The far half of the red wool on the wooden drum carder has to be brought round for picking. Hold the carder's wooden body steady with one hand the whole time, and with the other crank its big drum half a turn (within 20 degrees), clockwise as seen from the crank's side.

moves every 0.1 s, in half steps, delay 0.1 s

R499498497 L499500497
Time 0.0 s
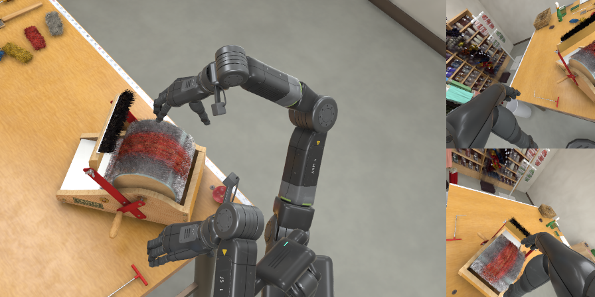C557 R491780447500600500400500507096t515488623i521606624m504606625r487607622l472604602e572782458 L495779361500600500600500493096t515512623i521394624m504394625r487393622l472396602e518762286

Re508494493
Re519484480
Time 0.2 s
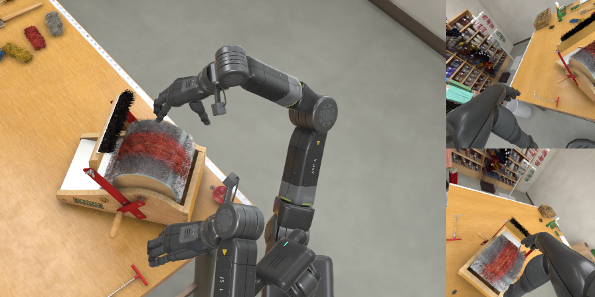C557 R491780447500600500400500507096t515488623i521606624m504606625r487607622l472604602e573781457 L495779361500600500600500493096t515512623i521394624m504394625r487393622l472396602e518762286

Re527474469
Re528470462
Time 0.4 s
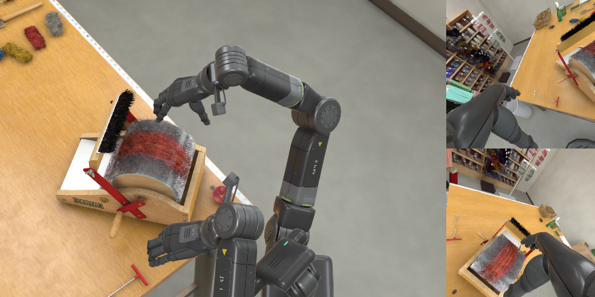C557 R491780447500600500400500507096t515488623i521606624m504606625r487607622l472604602e575779454 L495779361500600500600500493096t515512623i521394624m504394625r487393622l472396602e518762286

Re527470460 L499498497
Re522472460
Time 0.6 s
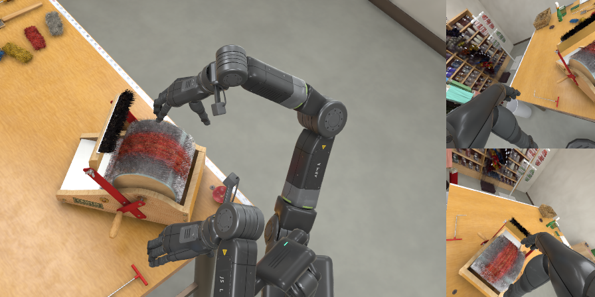C557 R491780447500600500400500507096t515488623i521606624m504606625r487607622l472604602e578776450 L495779361500600500600500493096t515512623i521394624m504394625r487393622l472396602e518762286

Re518478469
hold
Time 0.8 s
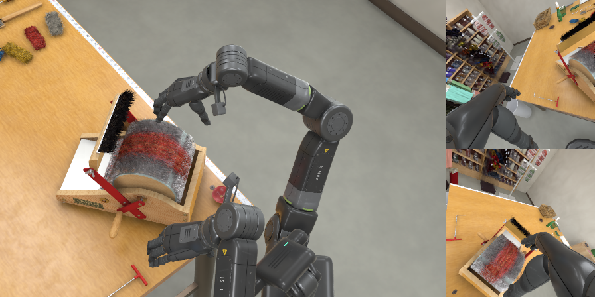C557 R491780447500600500400500507096t515488623i521606624m504606625r487607622l472604602e580773447 L495779361500600500600500493096t515512623i521394624m504394625r487393622l472396602e519762286

hold
hold
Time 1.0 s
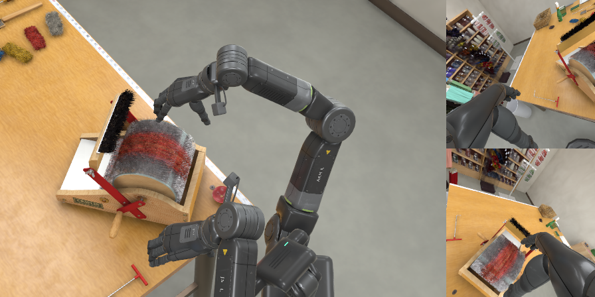C557 R491780447500600500400500507096t515488623i521606624m504606625r487607622l472604602e580773446 L495779361500600500600500493096t515512623i521394624m504394625r487393622l472396602e519762286

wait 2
R504506500501498503500t500504501i500497501m500496500r500496500l500497502 L491510500504500500500t500497501i500503501m500504500r500504500l500503502
R513514504499498506500t500509501i500491501m500491500r500491500l500493504e519532530 L483522503509502500500t500491501i500509501m500509500r500510500l500507504
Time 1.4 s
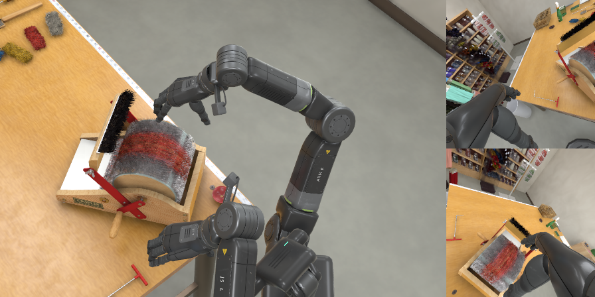C557 R491780447500600500400500507096t515488623i521606624m504606625r487606622l472604602e581773447 L495779361500600500600500493096t515512623i521394624m504394625r487393622l472396602e518762286

R524526510498496513500t500511501i500489501m500488500r500488500l500491504e533558550 L470540510513504500500t500488501i500511501m500512500r500512500l500509504
R531534513498494517500t500513500i500488500m500488500r500488500l501491504e545576558 L463552515517504502500t500488500i500512500m500512500r500512500l501509504
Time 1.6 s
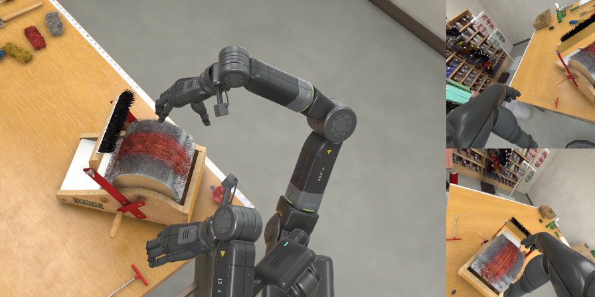C557 R493782448497600499400497506089t515495624i521598626m504600625r488600622l472599605e583778451 L493782362500600504600501492089t515505625i521402626m504401625r488401622l472401605e515764284

R541546521497490523500t500512500i500489500m500488500r500488500l501492503e556596562 L450570520521504502500t500489500i500511500m500512500r500512500l501508503
R546556523496490525500t500512500i500489500m500488500r500488500l500491502 L443580521526506502500t500488500i500511500m500512500r500512500l500509502
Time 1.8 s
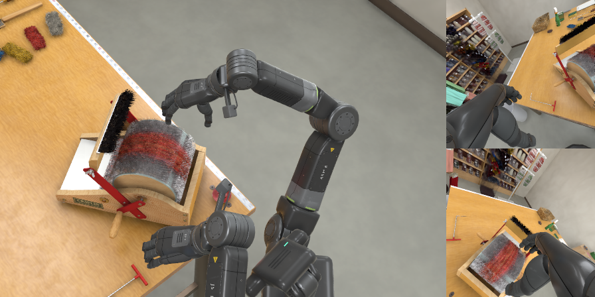C557 R496786449490600499401490504074t515503624i521591626m504592625r488592622l472594608e589787457 L489788364499600509600502491074t515498624i521409626m504408625r488408622l472406608e511766281

R545560522496490525500t500513500i500489500m500488500r500488500l500488501 L439584519529506501500t500497500i500499500m500501500r500505500l500506501
R538558521497490523500t500512500i500489500m500488500r500488500l500487500 L440582517528506503500t500489500i500504500m500502500r500504500l500505500
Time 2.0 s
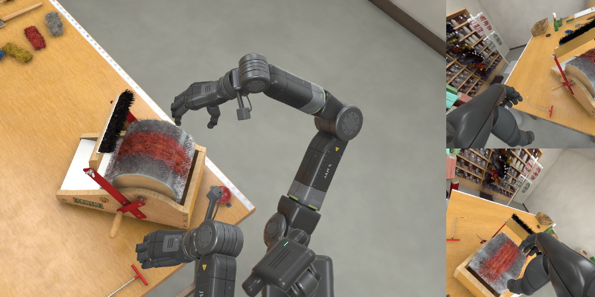C557 R501792452481598497402481500059t515510624i521584626m504584625r488584622l473587609e594800463 L483796367499598518599503489060t515491624i521416626m504416625r488416622l473413609e505771277

R536556522497490523500t500510500i500488500m500488500r500488500l500488500 L442578518526506502500t500498500m500504500r500503500e453542470
R534554521498490521500t500508500i500494500m500495500r500495500l500495500 L444576519524506501500t500497500i500504500m500505500l500503500e456542476
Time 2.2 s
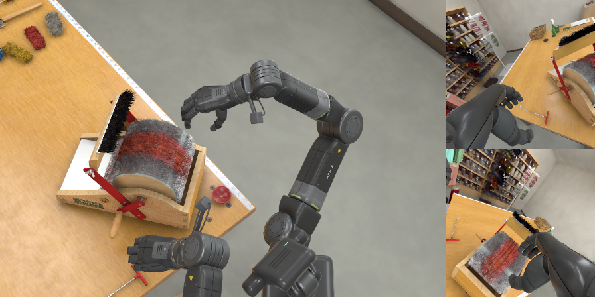C557 R504797454473596495404473497043t515518624i521576626m504576625r488576622l473578609e597813467 L478804369499596527599505487057t515487625i521416626m504415625r488417622l473416609e500775274

R533556523500490522500t500502500i500495500m500495500r500496500l500496500 L444576519524506501500m500501500r500502500l500502500e457546479
R534562526499490524500t500503500 L440582517526506502500t501486498i500506499m500502499
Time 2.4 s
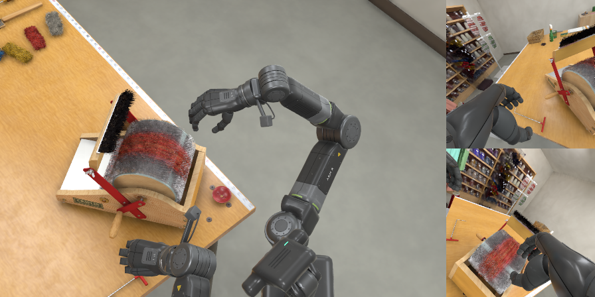C557 R507803457466594493406465494034t515523625i521572626m504572625r488572622l473574609e601823468 L472811372499594535599506486053t515487625i521418626m504419625r488419622l473417609e496779272

R537568530497488528500t500503499i500496499 L436588520530506504500t499500500i500501500m500501500
R534570530496488527500t500501500i500499500 L435590523530506502500t500502500i500501500m500502500
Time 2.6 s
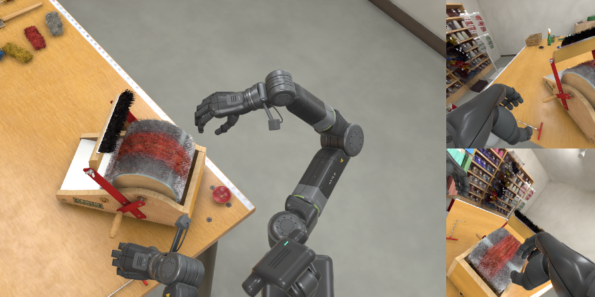C557 R510809459458590491410457491031t515523624i521570626m504569625r488570622l472572609e608833465 L466819374500590543598508484045t516480624i521421625m504419625r488420622l473418609e491786269

R530572530496488527500 L436590524530506502500
R527576531496490527500t500499500 L436592526530506502500t500502500e452582494
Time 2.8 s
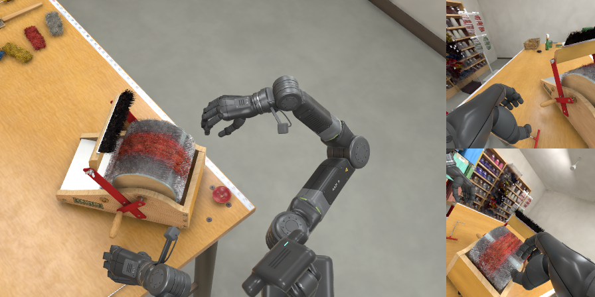C557 R513816462450586488415448488030t515524624i521569625m504569625r488570622l472572609e613843461 L460828377500586552598510483049t515484624i521420625m504420625r488420622l473418609e486794268

R523576530496490527500 L438594525530506504500e456584498
R520578528498490526500 L441594529530506504500
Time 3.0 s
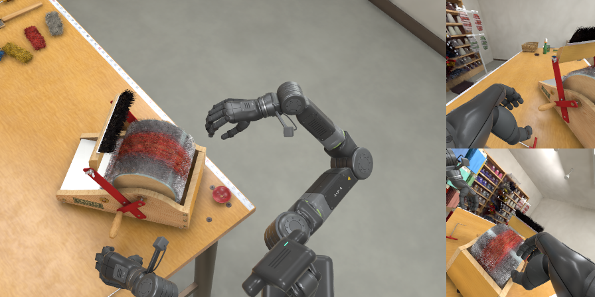C557 R516823465442580485421440486030t515524624i521569626m504569625r488570622l472572609e616853456 L454837380501580560598513482050t515485624i521420625m504420625r488420622l473418609e481802267

R512574526498488526500 L445590529528506503500
R504568522497490523500 L453582530526504502500
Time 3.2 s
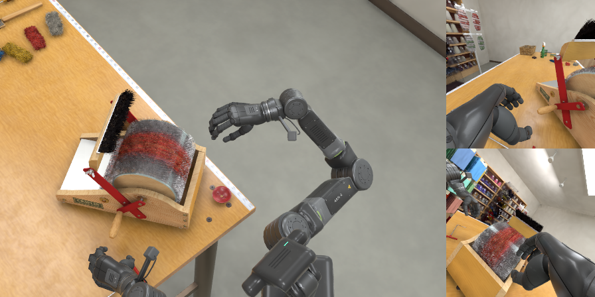C557 R518831468435574482428433484030t515524624i521569626m504569625r488570622l472572609e616862452 L449846384502574567597515481050t515485624i521420625m504420625r488420622l473418609e477812268

R496558516497492519500 L463570529522504500500
R492550512499494515500 L476560526520502501500
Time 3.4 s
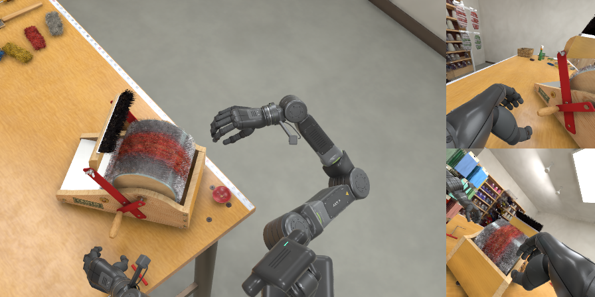C557 R518837470430568479434427482030t515524624i521569626m504569625r488570622l472572609e615869450 L445854387503568573597517480050t515485624i521420625m504420625r488420622l473418609e474822269

R489538508498494513500 L485546521515502501500e489570513
R491528504499496511500 L491536518511502501500e493554514
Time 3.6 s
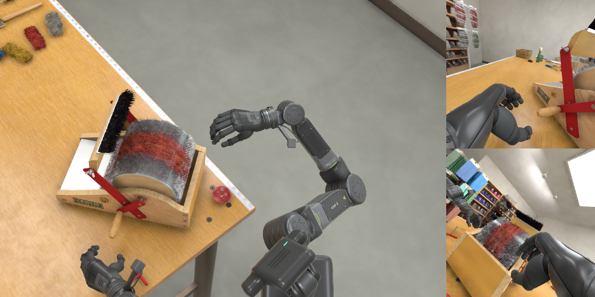C557 R516842471427565477438424481030t515524624i521569626m504569625r488570622l472572609e613873449 L443859390503564577596519480050t515485624i521420625m504420625r488420622l473418609e473830270

R493516501499496506500 L496522513508502502500e496534512
R496508500 Le497522505
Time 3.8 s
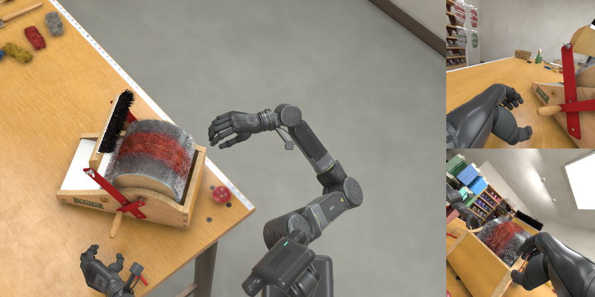C557 R516845472425562476441421481030t515524624i521569626m504569625r488570622l472572609e612876448 L442863392504561579596519480050t515485624i521420625m504420625r488420622l473418609e473834271

hold
R499498497
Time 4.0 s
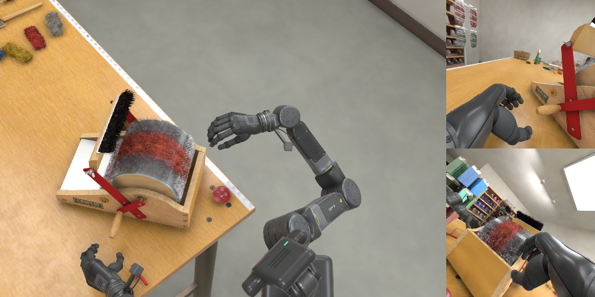C557 R515845472425561475442421480030t515524624i521569626m504569625r488570622l472572609e612876448 L442863393504560580596520480050t515485624i521420625m504420625r488420622l473418609e473835271

hold
hold
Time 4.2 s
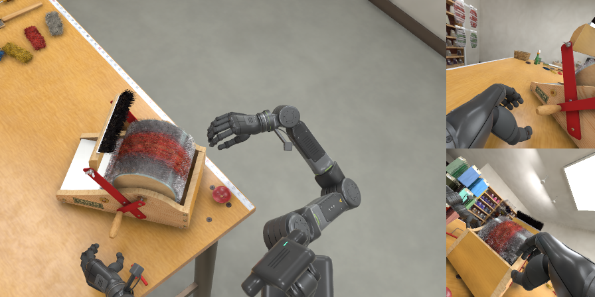C557 R515845472425562475442421480030t515524624i521569626m504569625r488570622l472572609e612876448 L442863392504560580596520480050t515485624i521420625m504420625r488420622l473418609e473835271

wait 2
R499496497 L497498496
hold
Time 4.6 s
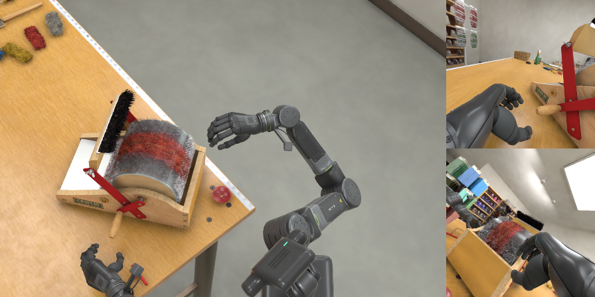C557 R515845472425562475442421480030t515524624i521569626m504569625r488570622l472572609e612876448 L442863392504560580596520480050t515485624i521420625m504420625r488420622l473418609e473835271

hold
hold
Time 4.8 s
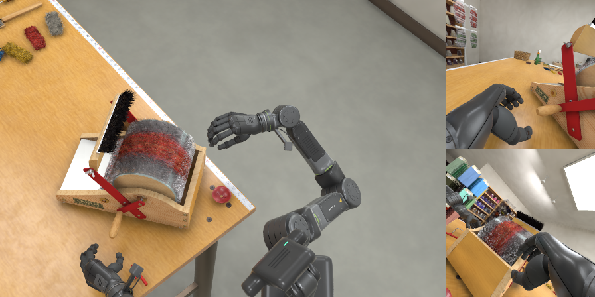C557 R515845472425562475442421480030t515524624i521569626m504569625r488570622l472572609e612876448 L442863392504560580596520480050t515485624i521420625m504420625r488420622l473418609e473834271

R493506496 L501500503
R485514495 L502500510
R475522492 L504502520
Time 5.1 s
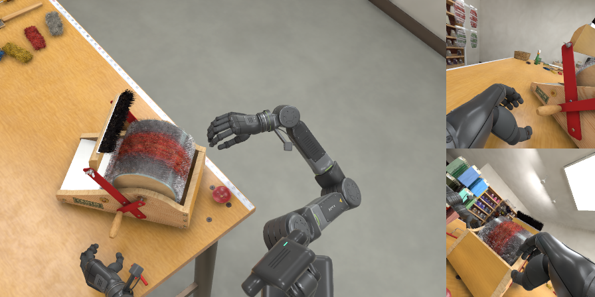C557 R515846472425562475442421480030t515524624i521569626m504569625r488570622l472572609e612876448 L442863393504560580596520480050t515485624i521420625m504420625r488420622l473418609e473835272

R471526490 L504502527t500498500i500502500m500502500r500502500l500502500
R471526490 L505502530t500495500m500501500
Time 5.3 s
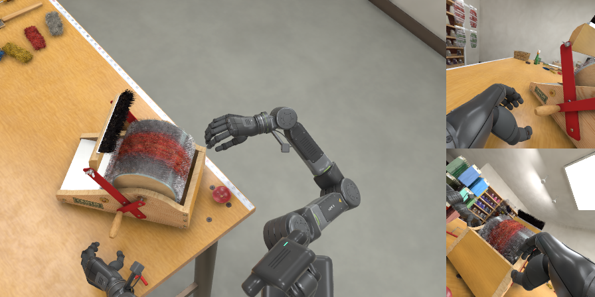C557 R512848471425562475442421480030t515524624i521569626m504569625r488570622l472572609e611877448 L442864395504560580596520480050t515485624i521420625m504421625r488420622l473418609e472835274

R476522490t500502500i500496500m500497500r500497500l500497500 L507500535500498500500t500498500i500502500m500502500r500502500l500502500
R481516493t500504500i500494500m500495500r500495500l500495500 L507498535t500497500i500502500r500503500l500503500e496498538
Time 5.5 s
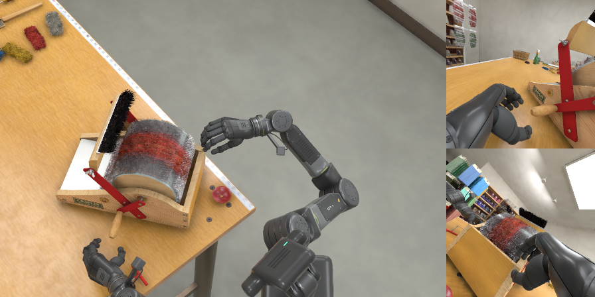C557 R509851470425562475442421480030t515524624i521569626m504569625r488570622l472572609e610878448 L443864398504560580596520480046t515482624i521422625m504422625r488422622l473420609e472836277

R487510494i500494500m500495500r500495500l500495500 L508498538t500491499i500506500m500503500r500504500l500504500e497498541
Rt500504501i500494500m500495500r500495500l500495500 L505498534t500498500i500504500m500504500e498498535
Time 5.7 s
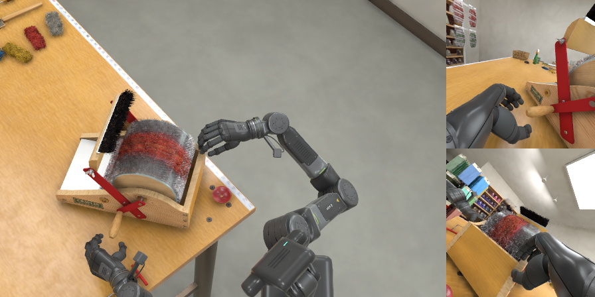C557 R508853470425561475442421480024t515527624i521565626m504566625r488566622l472568609e610878448 L444864402503560580596520481043t515481624i521423625m504423625r488423622l473422609e471836281

Rt500503500i500494499m499500500r500495500l500495500 L505500530t500495499i500504499m500502499r500504500l500504500e498502535
Rt500504500i500493500m500500499r500495500l500495500 L504500524t500501500i500502500m500501500r500502500
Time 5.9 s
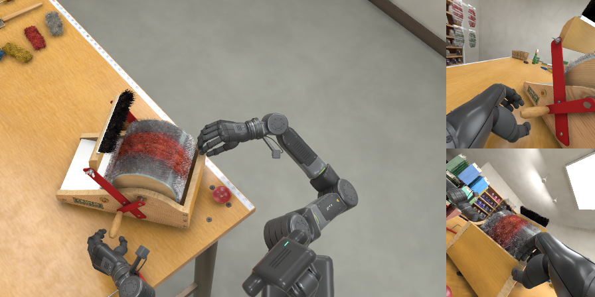C557 R508852470425561475442421480020t515528625i521561626m504565626r488563622l472565609e610878448 L445864406503560580596520481036t515478624i521427625m504425625r488426622l473424609e471836285

Rt500505500i500494500r500497500l500495500 L501500521t500499500r500505500l500505500
R496506498t500505500i500495500r500499500l500495500 L499500515t501491498i500505499m500503500
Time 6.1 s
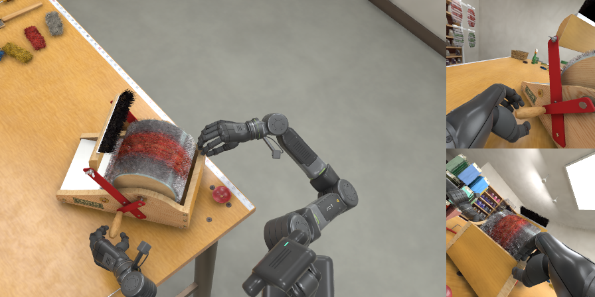C557 R508852470425561475442421480016t515531624i521557626m504565625r488562622l472562609e610879448 L445864408503560580596520481035t515477624i521428625m504426625r488427622l473426609e471836287

Rt500505500i500498500m500501501l500495500 L501500512t500498500i500504500m500504500r500504500l500504500
R496508498t500505498i500495498m500500501r500498499l500497500 Lt500499501i500504500m500504500r500505500l500505500
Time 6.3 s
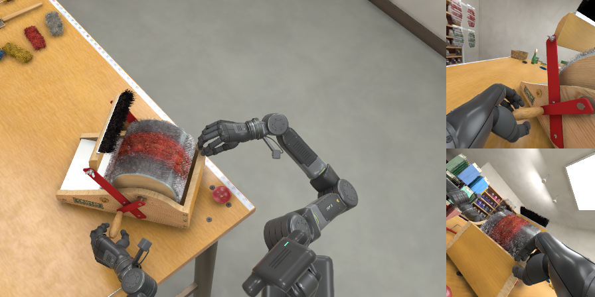C557 R508853470425561475442421480013t515533625i521556626m504565625r487562622l472559609e610879448 L445864410503560580596520481028t516472623i521431625m504427625r488431622l472429609e471836288

R495510497t500507498i500494498m500499500r500498499 Lt499501502i500503501m500504501r500505500l500505500
Lt499498500i500504500m500504500r500505500l500505500
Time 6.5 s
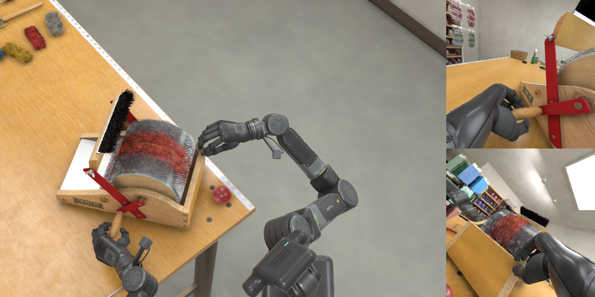C557 R508853470425561475442421480012t516535624i521556626m504566625r487563622l472557609e610879448 L446864410503560580596520481027t515474624i521433625m504430625r488434622l472432609e471837288

Rr500498499 Lt500496500i500505500m500505500r500505500l500505500
Rt500505498 Lt500495500i500506500m500505500r500505500l500505500
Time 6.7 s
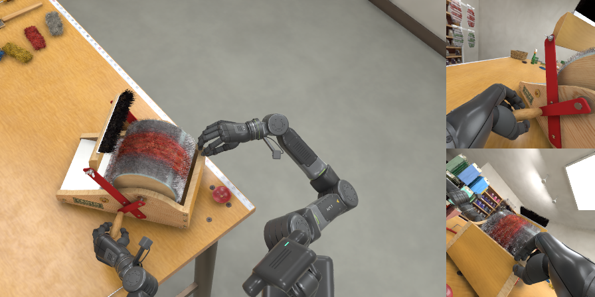C557 R508853470425561475442421480012t516535624i522557626m504567625r487564622l472556609e610879448 L446864410503560580596520481024t515473624i521435625m504433625r488437622l472435609e471837288

Rr500498500 Lt500501500i500501500m500505500r500505500l500505500
Rr500499500 Li500499500m500505500r500505500l500505500
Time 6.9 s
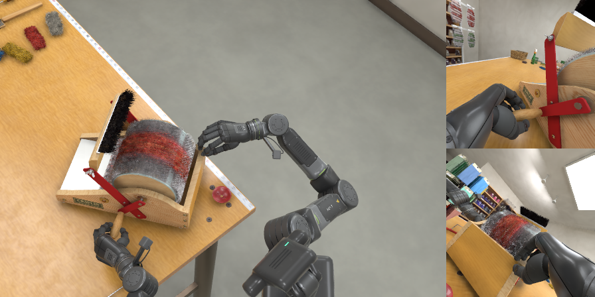C557 R508853470425561475442421480011t516536624i522557626m504567625r487563622l472556609e610879448 L446864410503560580596520481021t515472625i521437626m504436625r488440622l472439609e471837288

Lm500505500r500505500l500505500
Lt501487497i500508498m500502499r500501500l501500500
